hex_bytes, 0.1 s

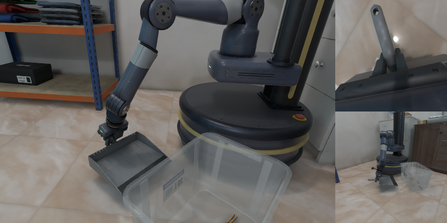R -230 508 720, -27 93 26, 66 -1 75, 22. Camera 608, 1 44 90, 100 -3 0

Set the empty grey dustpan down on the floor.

7C88068B7800800800FFF
